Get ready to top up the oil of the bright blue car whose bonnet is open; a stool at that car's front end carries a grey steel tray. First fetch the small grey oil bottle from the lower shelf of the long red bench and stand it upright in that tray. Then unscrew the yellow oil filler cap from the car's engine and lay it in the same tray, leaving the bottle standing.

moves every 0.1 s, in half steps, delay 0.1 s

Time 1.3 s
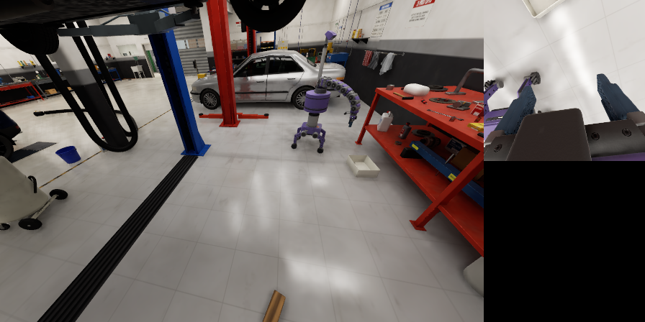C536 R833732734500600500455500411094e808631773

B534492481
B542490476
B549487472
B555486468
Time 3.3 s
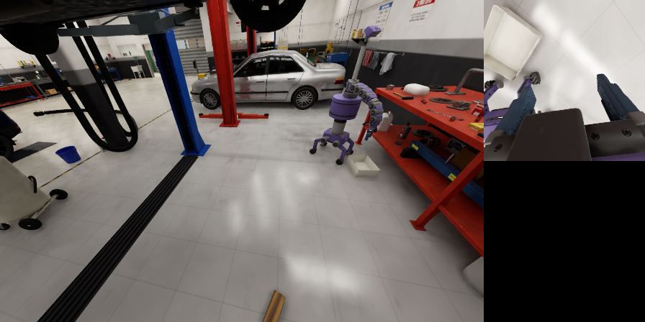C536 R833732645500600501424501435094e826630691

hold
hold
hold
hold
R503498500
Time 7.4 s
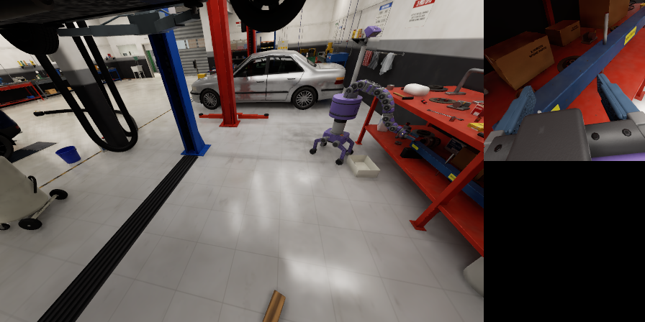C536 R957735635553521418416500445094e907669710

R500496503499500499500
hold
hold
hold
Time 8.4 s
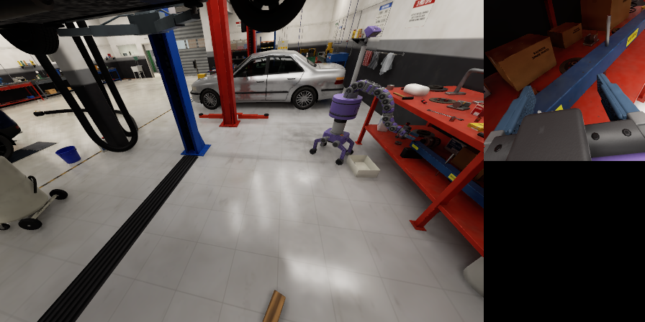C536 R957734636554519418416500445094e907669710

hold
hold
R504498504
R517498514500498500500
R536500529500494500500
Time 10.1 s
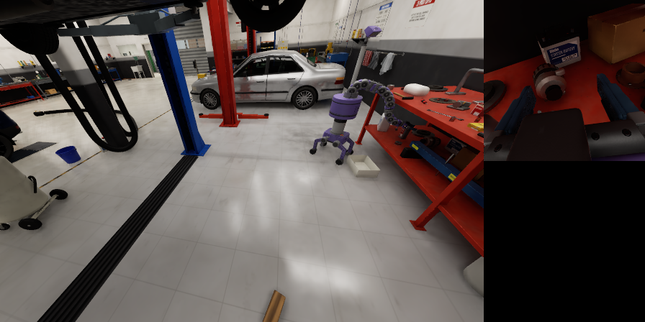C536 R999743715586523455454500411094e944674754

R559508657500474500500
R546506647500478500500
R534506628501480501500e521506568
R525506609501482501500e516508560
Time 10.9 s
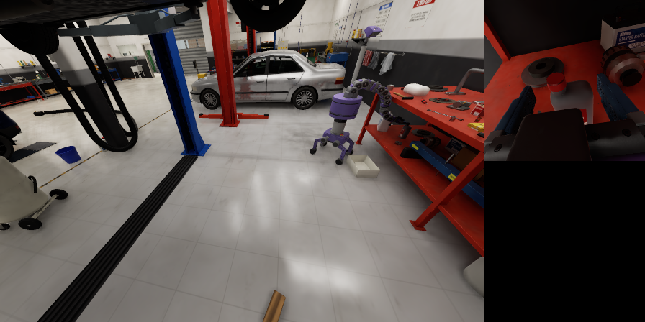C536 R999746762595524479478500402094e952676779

hold
hold
R506498500500500503460
R516500502500498506460
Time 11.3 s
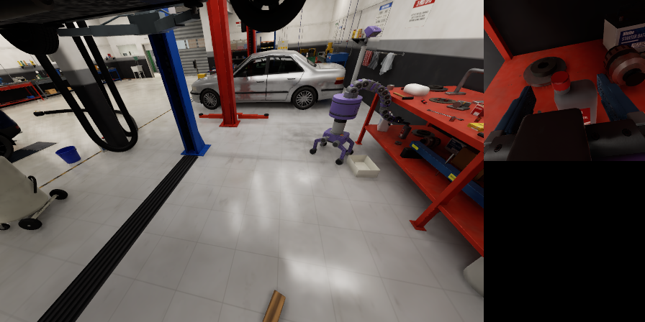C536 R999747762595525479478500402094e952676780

R521500502501498507460
R525502501503500509500
R527502502503500509500
R525500503503498509500
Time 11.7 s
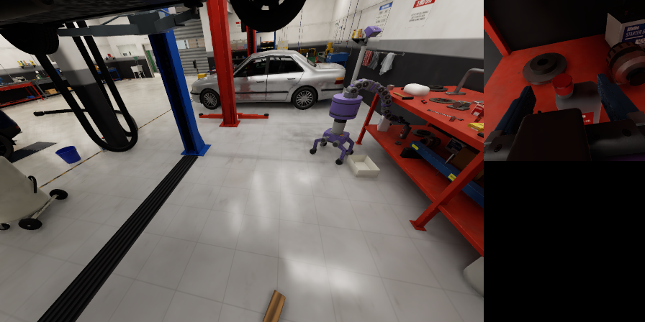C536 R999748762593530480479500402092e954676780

R501496499500500500460
hold
hold
hold
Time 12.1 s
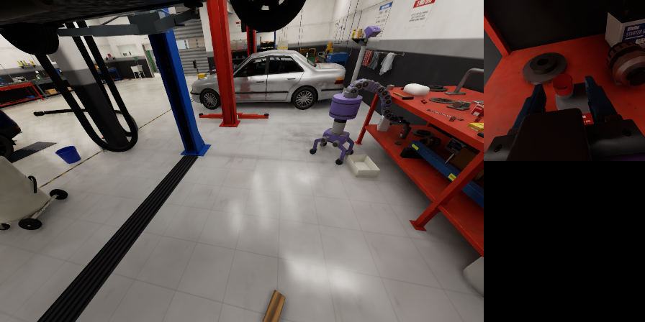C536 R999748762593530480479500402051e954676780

hold
R482496504493500498485
R462496509485498495500
R447496514479496492500
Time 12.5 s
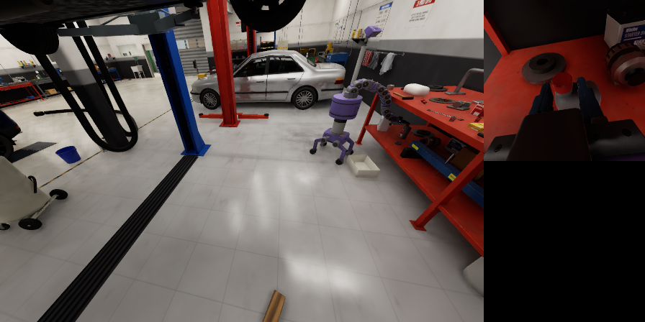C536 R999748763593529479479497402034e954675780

R443494516475496494500
R444488520469496499500
R450480523463496502500
R456476523462496503500
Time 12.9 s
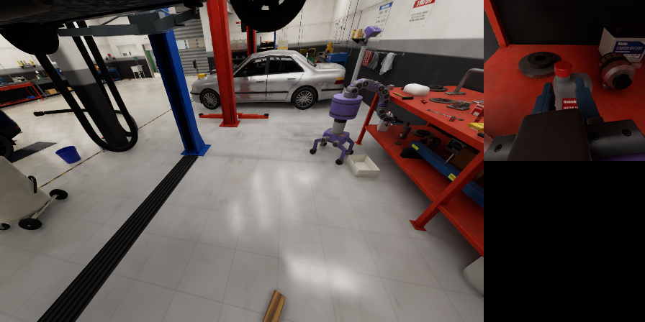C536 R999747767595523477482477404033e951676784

R456480526463496505500
R456478526462496503500
R454480527460496505500
R458476526460496505500
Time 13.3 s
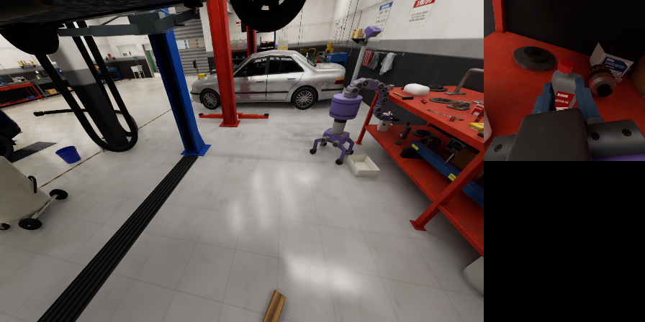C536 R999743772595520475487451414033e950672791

R460476527462498506500
R463476533462498506500
R468478542462498506500
R476482550463500508500
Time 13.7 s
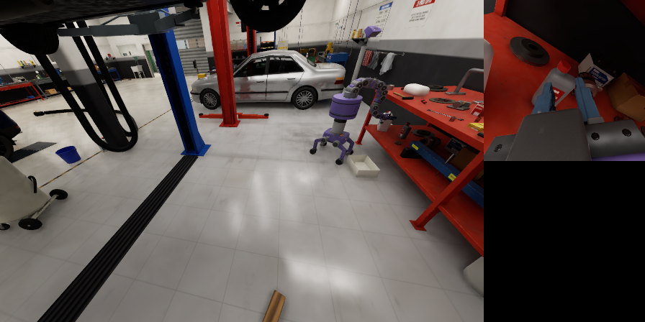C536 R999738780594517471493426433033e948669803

R483482558464500509500
R489482566463502511500
R493482571463504511500
R496482573464504509500
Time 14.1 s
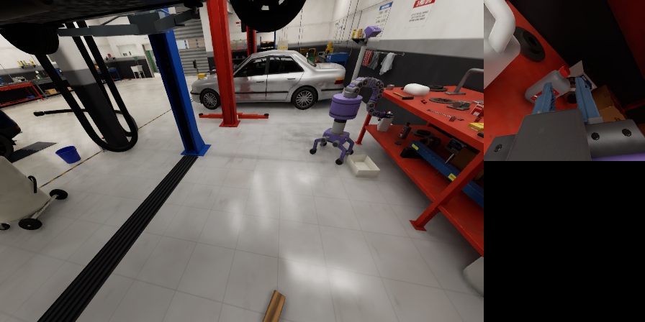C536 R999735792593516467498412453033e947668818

R497482569466504508500
R497484561470502509500
R496486554476502509500
R496488540481502507500
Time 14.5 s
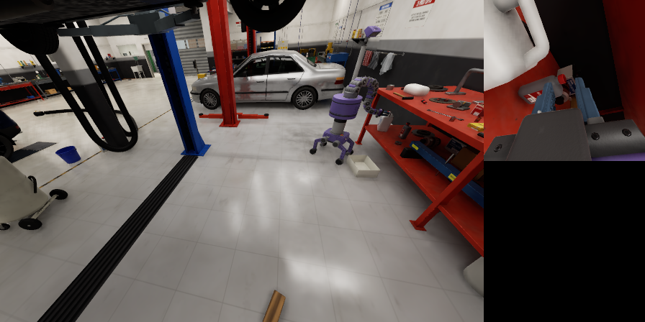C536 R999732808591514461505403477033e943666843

R497490531486502503500
R498494516493502501500
hold
hold
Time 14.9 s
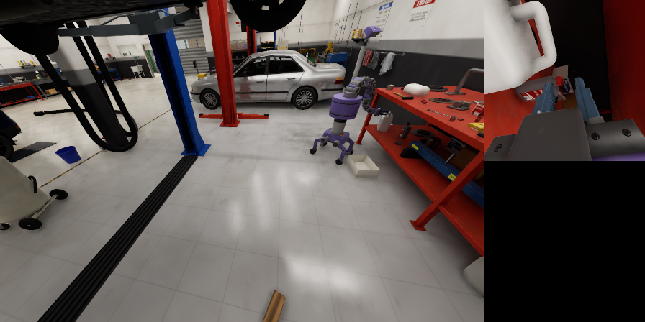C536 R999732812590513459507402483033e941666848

hold
hold
hold
R499494499
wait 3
B497503500
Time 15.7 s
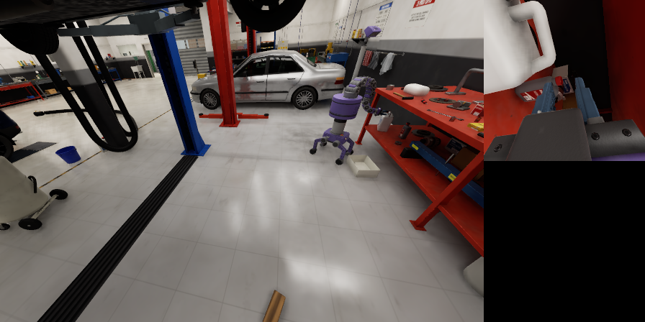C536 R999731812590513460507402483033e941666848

B488512499
B477523499
B470530499
B471530499
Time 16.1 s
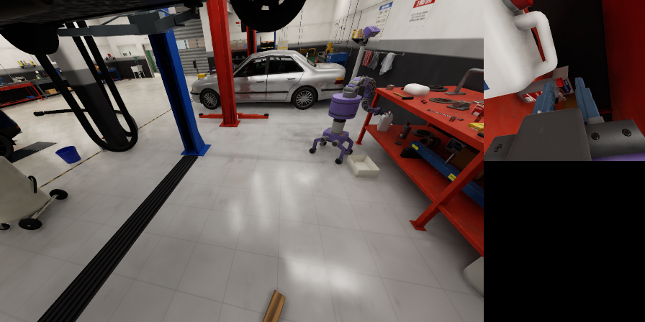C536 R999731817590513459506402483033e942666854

B479522499
B490509499
hold
hold
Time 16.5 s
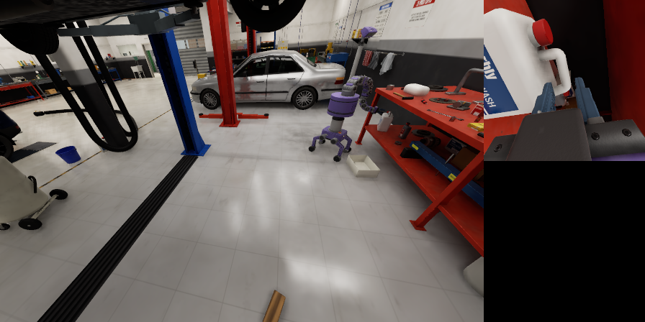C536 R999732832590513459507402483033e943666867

hold
hold
hold
R514502497 B500500500
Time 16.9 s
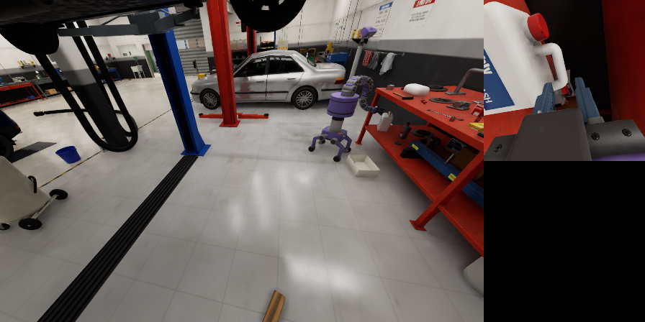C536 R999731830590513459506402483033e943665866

R527506491
R539508482
R544510480
R546512478
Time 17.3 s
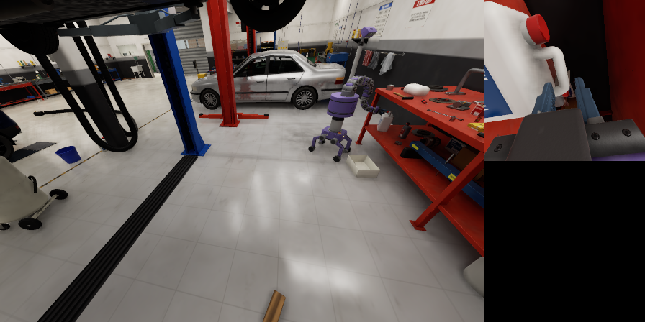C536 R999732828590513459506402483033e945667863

R549508478
R541504482500500500500
R533502485
R523500489
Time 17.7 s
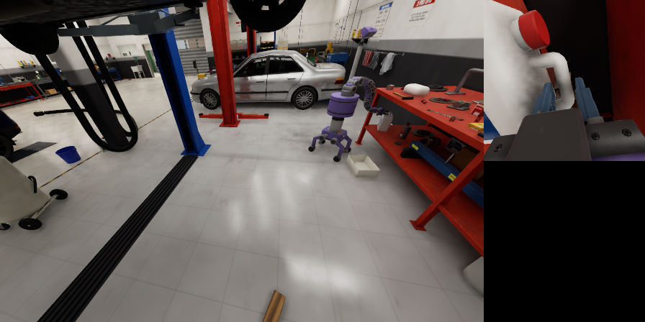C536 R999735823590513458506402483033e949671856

R514498492
hold
hold
R497498500500500500467
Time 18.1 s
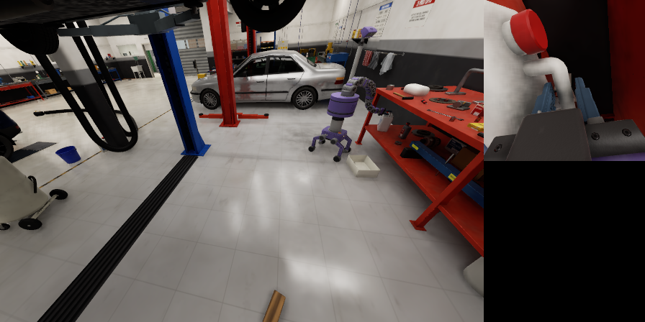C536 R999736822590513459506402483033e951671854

hold
hold
hold
hold
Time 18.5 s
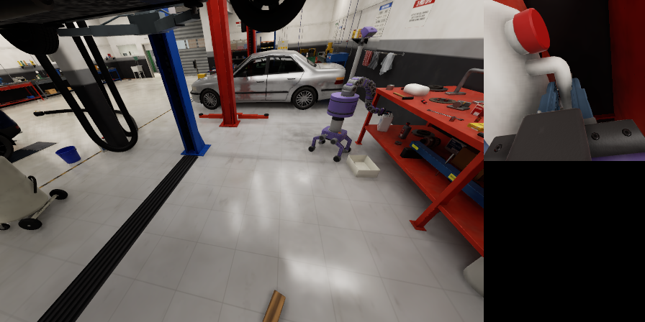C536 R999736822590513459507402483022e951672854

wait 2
R499488499
R499486499
R499484499
hold
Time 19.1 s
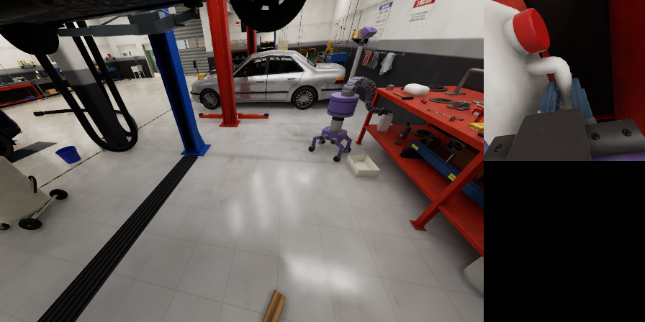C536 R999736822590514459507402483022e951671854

hold
R501484499 B499499500
R509484497 B497497500
R516484496 B494495500
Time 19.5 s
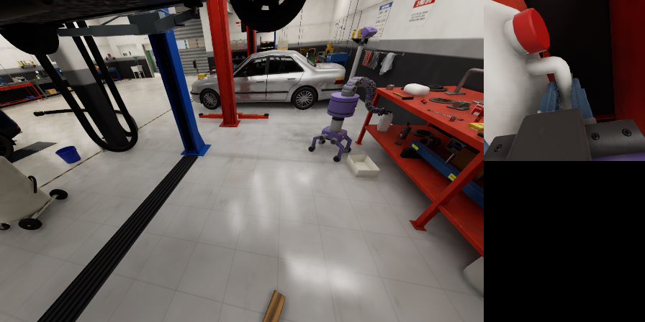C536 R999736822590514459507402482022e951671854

R517484495 B492494500
R517484495 B492494500
R514484495 B493495500
R509484497 B496497500
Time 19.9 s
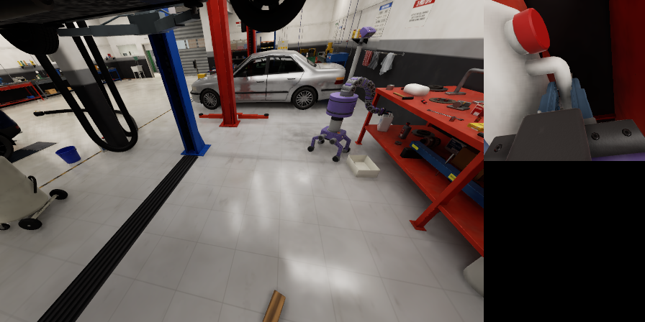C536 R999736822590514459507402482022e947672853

hold
hold
R497498500501500504510
R497502503505500509505
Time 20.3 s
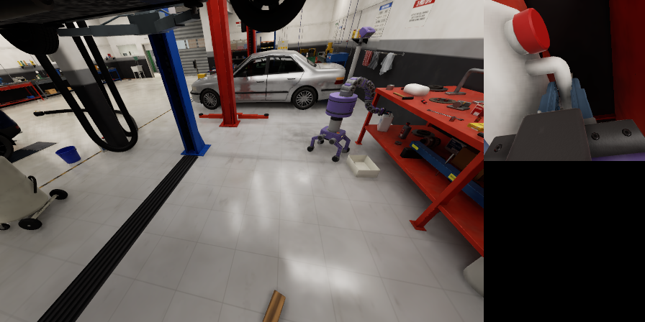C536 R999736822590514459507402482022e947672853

R494508500507500513500
R494506500507500513500
R497502500
hold
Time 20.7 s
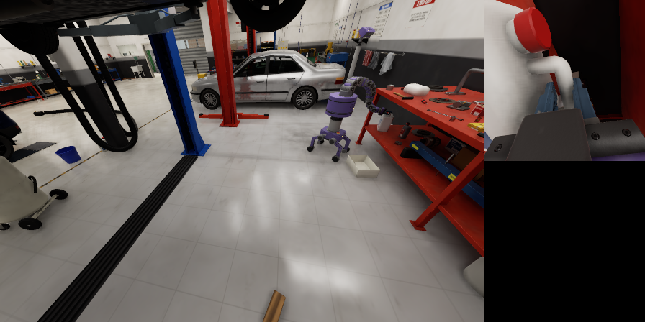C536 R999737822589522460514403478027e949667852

hold
R499498501500500503473
hold
hold
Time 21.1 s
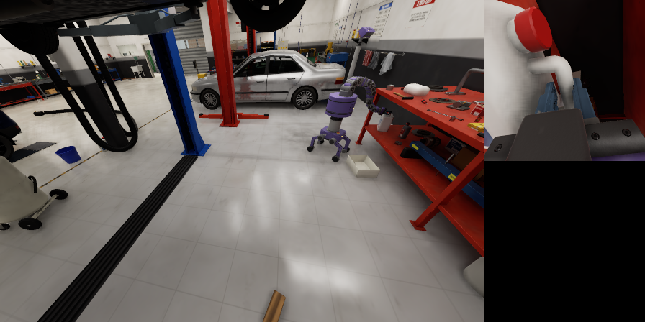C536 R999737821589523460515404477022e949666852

R499502501500500500500
R500500503
R500494503
R501492501
R503492500500498500500
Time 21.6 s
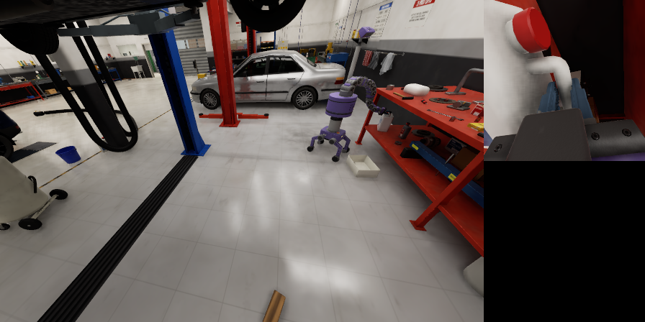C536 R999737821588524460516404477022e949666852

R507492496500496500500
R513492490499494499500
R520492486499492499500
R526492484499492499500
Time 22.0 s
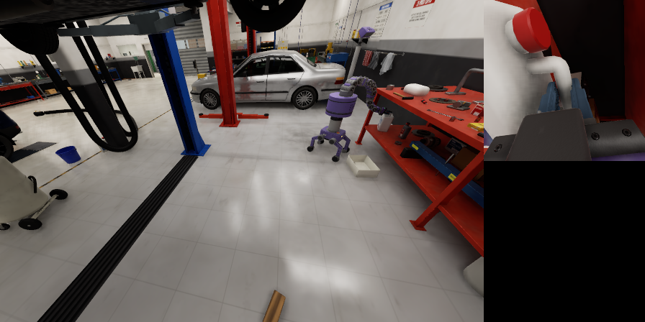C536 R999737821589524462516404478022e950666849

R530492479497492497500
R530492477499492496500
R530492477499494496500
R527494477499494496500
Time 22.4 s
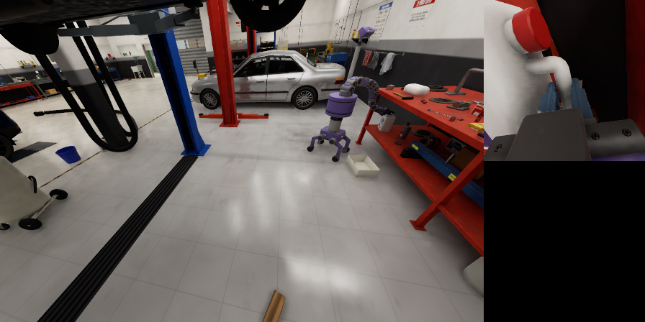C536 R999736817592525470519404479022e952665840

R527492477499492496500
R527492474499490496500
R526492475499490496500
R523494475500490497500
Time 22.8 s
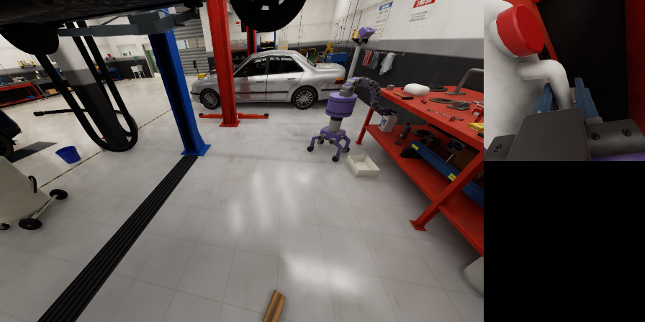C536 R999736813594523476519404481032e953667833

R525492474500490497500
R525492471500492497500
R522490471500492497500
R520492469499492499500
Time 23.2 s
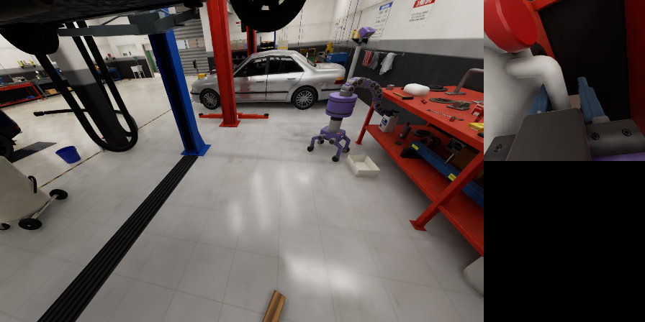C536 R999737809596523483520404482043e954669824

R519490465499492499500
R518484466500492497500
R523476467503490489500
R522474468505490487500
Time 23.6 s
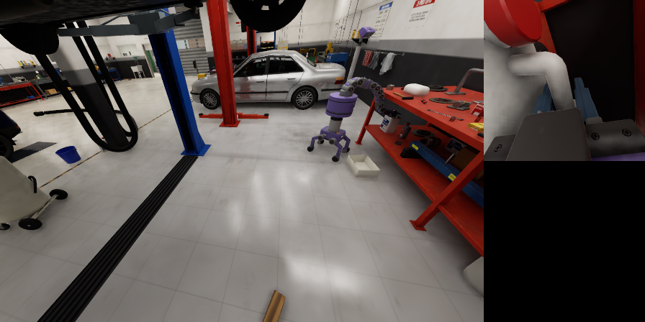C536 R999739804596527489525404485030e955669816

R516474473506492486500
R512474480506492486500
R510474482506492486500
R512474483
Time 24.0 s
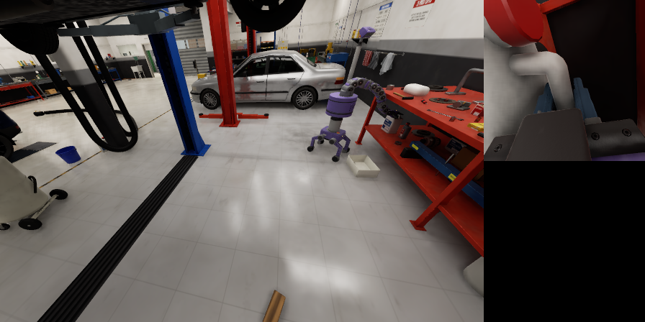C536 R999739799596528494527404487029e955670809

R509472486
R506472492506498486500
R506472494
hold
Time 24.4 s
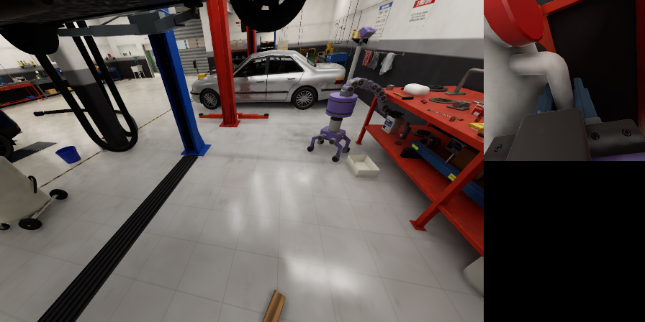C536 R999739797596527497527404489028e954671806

hold
hold
hold
hold
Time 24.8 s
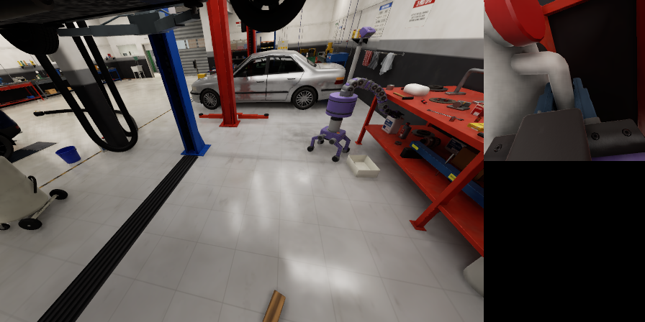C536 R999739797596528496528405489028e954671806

hold
hold
hold
hold
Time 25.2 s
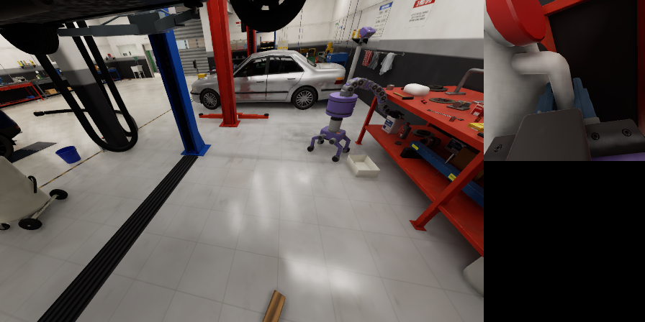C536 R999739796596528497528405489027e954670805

hold
R504476499
R504480499509502483510
hold
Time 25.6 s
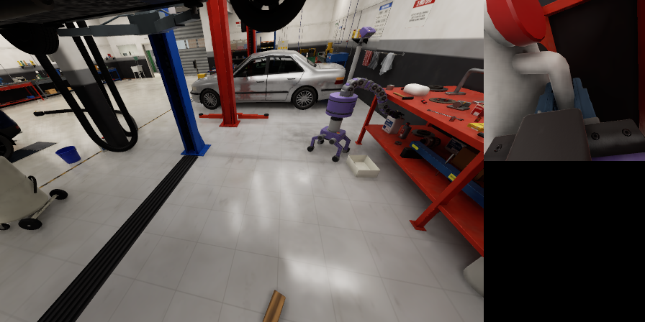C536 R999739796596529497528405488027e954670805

hold
hold
hold
R493494504
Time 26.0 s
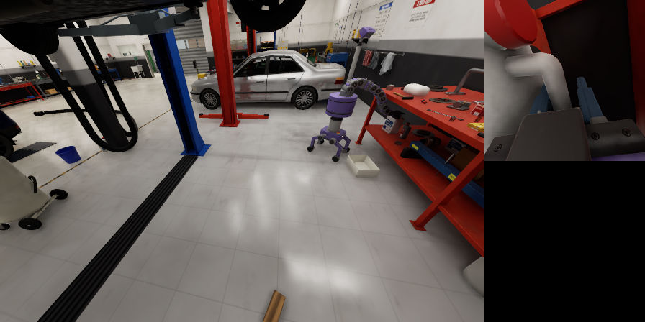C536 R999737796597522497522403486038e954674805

R489494508500500500500
R483494511
R477496514
R474496514501498501500
